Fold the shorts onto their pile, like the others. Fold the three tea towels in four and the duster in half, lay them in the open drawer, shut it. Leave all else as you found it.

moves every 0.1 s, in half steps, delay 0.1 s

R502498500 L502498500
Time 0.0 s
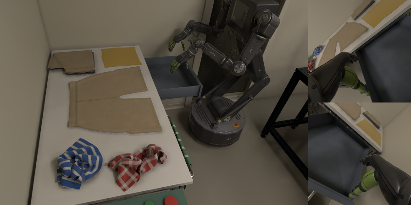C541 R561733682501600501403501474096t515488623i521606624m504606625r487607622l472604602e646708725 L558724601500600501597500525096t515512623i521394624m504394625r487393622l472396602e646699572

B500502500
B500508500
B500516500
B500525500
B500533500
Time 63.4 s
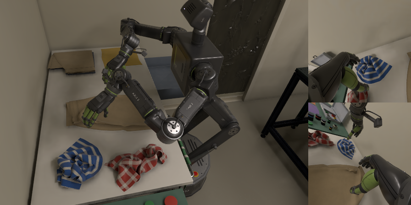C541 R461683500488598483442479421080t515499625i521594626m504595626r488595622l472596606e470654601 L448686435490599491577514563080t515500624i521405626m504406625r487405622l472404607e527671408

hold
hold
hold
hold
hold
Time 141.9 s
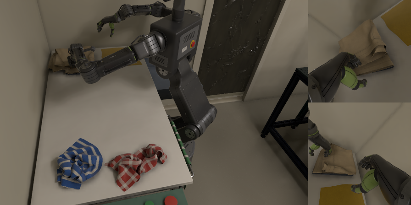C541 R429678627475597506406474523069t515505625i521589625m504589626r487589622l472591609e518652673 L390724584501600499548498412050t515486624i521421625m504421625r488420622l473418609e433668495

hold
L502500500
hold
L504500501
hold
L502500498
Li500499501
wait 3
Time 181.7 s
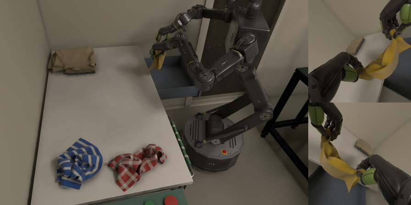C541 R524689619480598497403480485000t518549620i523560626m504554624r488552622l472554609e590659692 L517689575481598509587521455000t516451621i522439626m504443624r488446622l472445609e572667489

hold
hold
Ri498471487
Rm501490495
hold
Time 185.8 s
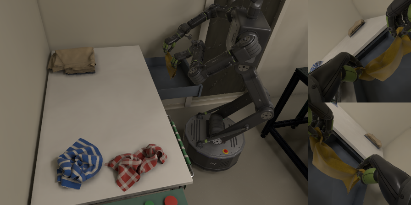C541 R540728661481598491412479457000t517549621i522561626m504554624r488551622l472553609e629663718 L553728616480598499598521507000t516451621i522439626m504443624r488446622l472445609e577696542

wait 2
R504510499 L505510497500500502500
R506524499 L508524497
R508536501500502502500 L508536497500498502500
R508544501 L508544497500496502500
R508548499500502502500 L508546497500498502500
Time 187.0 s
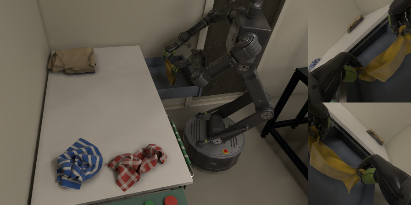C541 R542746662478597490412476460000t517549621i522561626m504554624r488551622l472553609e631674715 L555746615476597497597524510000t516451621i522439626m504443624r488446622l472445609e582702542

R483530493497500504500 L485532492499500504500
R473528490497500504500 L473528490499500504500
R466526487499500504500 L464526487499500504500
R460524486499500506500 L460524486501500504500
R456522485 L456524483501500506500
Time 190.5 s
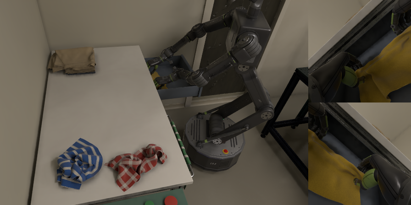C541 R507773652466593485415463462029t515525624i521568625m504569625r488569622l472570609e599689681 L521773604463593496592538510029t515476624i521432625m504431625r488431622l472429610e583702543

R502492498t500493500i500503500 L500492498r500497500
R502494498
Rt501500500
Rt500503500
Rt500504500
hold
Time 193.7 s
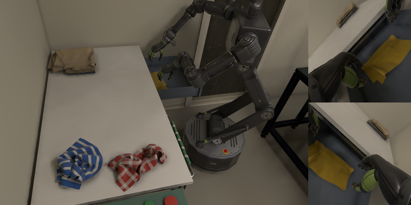C541 R518745660494600497407493463055t515512624i521582625m504582625r487583622l473585609e593648697 L536751606495600500600505500043t515482624i521424625m504423625r487424622l472423610e574693529

L508534517500500498500t500493499i500504499m500502499r500506500l500504500
L506536515503500496500t501481496i499510498m500505499r500506500l500506500
L504536513t500497500i500505500m500505500r500506500l500504499
L505536507500500498500t500495501i500508501m500510501r500506500l500505500e505506519
L505536505t500497500i500501500m500502500l500504500
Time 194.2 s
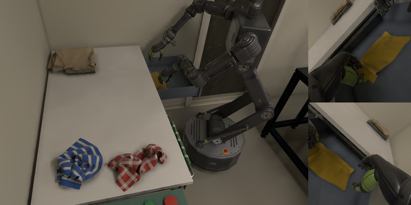C541 R518745660494600497407493463055t515512624i521582625m504582625r487583622l473585609e593648697 L538761611497600500600503500019t515468623i521435625m504432625r487432622l472430609e577697535

L502536502t500500501i500503500m500503500r500505500l500504500
L504538501t500501500r500504500l500505500
L504538501t501490497i500508498m500506499
L504532501t500499500i500502500m500504500
L502522500t501490497i500504499m500502499
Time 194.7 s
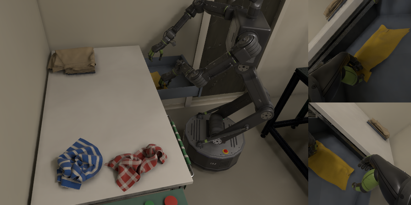C541 R518745660494600497407493463055t515512624i521582625m504582625r487583622l473585609e593648697 L538772612498600500600502500009t516464623i521442624m504438625r488439622l472437609e580700539

L502510498t499505502i500497502m500500501
Lt500494498i500503499m500502499r500505500l500505500
Lt499506502i500498501m500499501r500501500l500501500
Lm500500501r500499500l500499500
Li500497501m500499501
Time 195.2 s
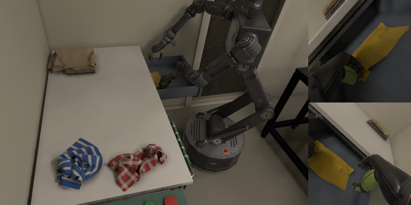C541 R518745660494600497407493463055t515512624i521582625m504582625r487583622l473585609e593648697 L538774612498600500600502500009t515465623i521441625m504439625r487440622l472439609e581701540

hold
L500498498
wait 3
L500498498
L500500498
hold
L502500498
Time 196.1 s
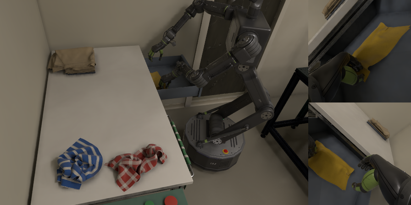C541 R518745660494600497407493463055t515512624i521582625m504582625r487583622l473585609e593648697 L538774612498600500600502500012t515467624i521440625m504439626r487439622l472437610e581701540

L502500498
L502502498
hold
hold
L501498496
L499498490
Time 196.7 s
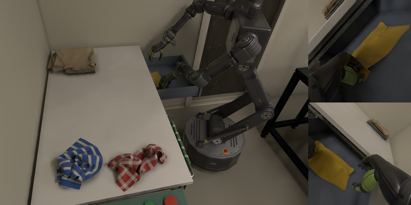C541 R518745660494600497407493463055t515512624i521582625m504582625r487583622l473585609e593648697 L538775612497600500600503500012t515467624i521440625m504440625r487439622l472437610e581701541

L500500484
L499500482
L499500482
L499500480
L501500480
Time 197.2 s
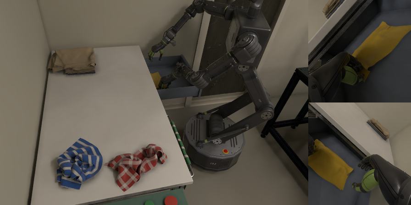C541 R518745660494600497407493463055t515512624i521582625m504582625r487583622l473585609e593648697 L538775608497600500600503500012t515467624i521440625m504440625r487439622l472437610e581701537

L499500482
L499500482
Li500499500
hold
Lm499499500
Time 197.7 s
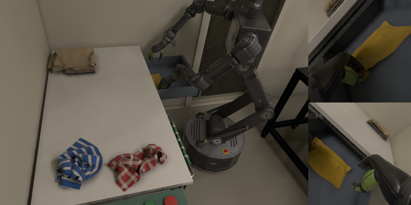C541 R518745660494600497407493463055t515512624i521582625m504582625r487583622l473585609e593648697 L537775604497600500600503500012t515467624i521440625m504440625r487439622l472437610e581701533

hold
L501498496t500502501i500497501m499497500r500499500l500498500
L501484496t500502500m500497500
L500468498t500505500i500493500m500493500r500495500l500495500
L500448500m501495500
L502436500t500505500r500495500l500495500
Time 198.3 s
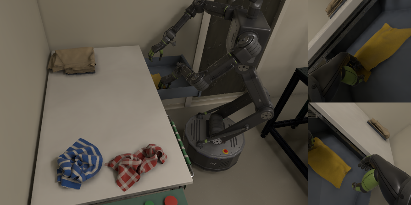C541 R518745660494600497407493463055t515512624i521582625m504582625r487583622l473585609e593648697 L537771604498600500600502500020t515470624i521435626m503435625r487436622l472434610e581700532

L502432498t500506500i500495500m500496500r500494500l500494500e480478485
L501430494500500502500t500506500i500495500m500495500r500494500l500494500e478474485
L499430490t500508500i500493500m500492500r500492500l500492500e482476483
L498432486500500502500t500505500i500496500m500495500r500495500l500495500e485478480
L499434482499500504500t500509500i500492500m500492500r500492500l500492500e485478478
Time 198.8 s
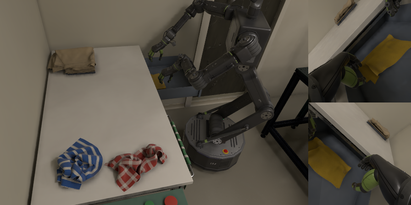C541 R518745660494600497407493463055t515512624i521582625m504582625r487583622l473585609e593648697 L537750602496600500600504500039t515480624i521426625m504426625r487425622l472423610e575693526

L495434479t500505500i500495500m500496500r500496500l500496500e485478478
L497446481500500502500t500507500i500493500m500493500r500493500l500493500e489480480
L498462484e492486487
L499480492e495492493
hold
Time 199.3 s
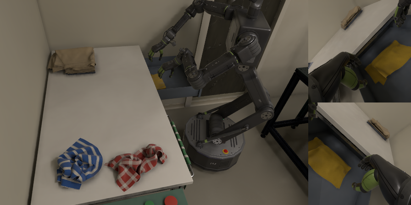C541 R518745660494600497407493463055t515512624i521582625m504582625r487583622l473585609e593648697 L536739598494600500600506500054t514487624i521419625m504418625r487418622l472415610e573689521

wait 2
L502498498
R503498496i500499500m500499500r500499500l500499500 L502500498t501498500r500502500l500503500
R504502488502498500500 L502510500t501493500i500503500m500501500
R507508481502496500500t500501500r500497500l500498500 L503522505t500494500i500505500m500505500r500505500
R510516471500494498500t501507500i500497500m500498500r500498500l500498500 L503536508i500505500r500505500l500503499
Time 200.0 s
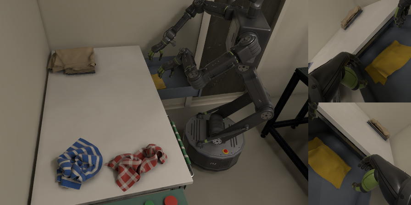C541 R518745659494600497408493462055t515512624i521582625m504582625r487582622l473584609e593648697 L536739599494600500600506500053t515486624i521419625m504418625r487419622l472417610e573689521

R511522467500492498500t500504500i500496500m500496500r500497500l500497500 L504546511502502498500t500496500i500505500m500510500r500505500l500509500
R509526467502492498500t501510499i500495499m500497499 L505552509501502496500i500505500m500505500r500506500l500504500
R511530469502492498500t500502500i500497500m500496500r500496500l500497500 L503550508500502498500t500491500i500510500m500510500r500506500l500509500
R508530471502492498500t500507500i500496500m500498500 L503546508500502498500t500493499i500504500m500501500r500506500l500505500e506510513
R508532475503492496500t499500500m500496500r500496500l500497500 L503544508500502498500t501481495i500510498m500505498r500506500l500506500
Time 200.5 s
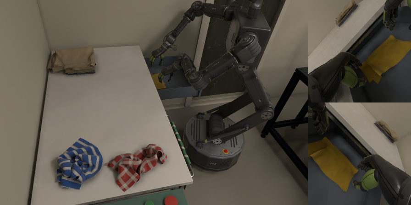C541 R521752651496600498410495456042t516520624i521577625m504578625r488579622l473580609e591653694 L536752601496600500600504499036t515479624i521428625m504428625r487427622l472425610e576694525

R507534479503492496500t500506500i500497500m500499500 L503544507500502498500t500497500i500505500m500505500r500506500l500505500
R507536481500492498500t500498500i500499500m500498500l500498500 L503544505502502498500t500500501i500504500m500507500r500506500l500505500
R507540483 L501542504t499504502i500502501m500503501r500506500l500505500
R506542487i500501500 L501540504t500499501i500504500m500504500r500505500l500505500
R506546489 L504540503m500504500
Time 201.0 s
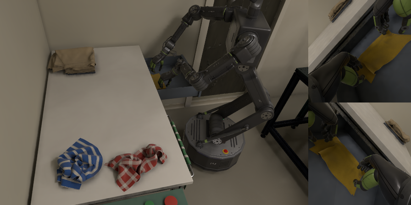C541 R522762646498600499413498450038t515521624i521574625m504575625r488575622l472577609e587659686 L537765604498600501600502497020t515471624i521436625m504436625r487436622l472434609e579698529

R503546490 L504536503t500497500e506506517
R503538492 L502530500t500493498i500504499e502504514
R503526496 L500518500500500500500t500498500i500501500e502504510
R503512496 Lt501493498i500503499m500502499r500505500l500505500e503504507
R502502498 L502500500t501487496i500506498m500504499
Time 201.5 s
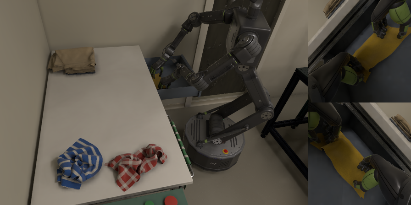C541 R523774644499600499413498450040t515520624i521574625m504574625r488575622l472577609e587669681 L537774604498600500600502498009t515465623i521441625m504439625r487439622l472437609e581700532

Lt500499500i500501500m500501500
Lt499506502i500497501m500498501r500497499l500496500
Li500495502
L500498498
R502498498 L500500498
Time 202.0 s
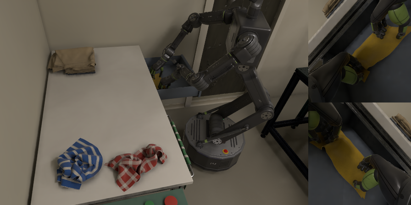C541 R523775644498600499413498450040t515520624i521574625m504574625r488575622l472577609e587670681 L537775605498600500600502497009t515465624i521441625m504440625r487441621l472438610e581700533

R502500498
R502500498 L502500498
R502500498 L502500498
R502500498 L502502498
hold
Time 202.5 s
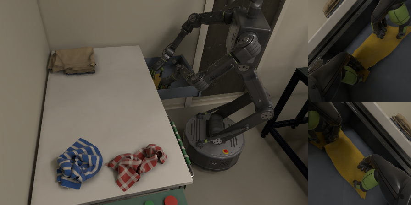C541 R523775644498600499413498450040t515519624i521574625m504574625r488575622l472577609e587670681 L537775604498600501600502497012t515467624i521440625m504439625r487439621l472437610e581701533

hold
L501500494
R502500500 L500500488
L501500482
L501500480
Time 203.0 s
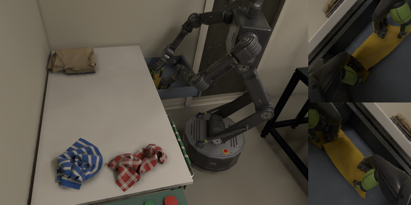C541 R523775644499600499413498450039t515520624i521574625m504574625r488575622l472577609e587670681 L537775603498600501600502497012t515467624i521440625m504439625r487439621l472437610e581700532

L501500478
Rt499499501 L501500478m500501500
L501500480
L501500480
R502500498 L500500484i500499500
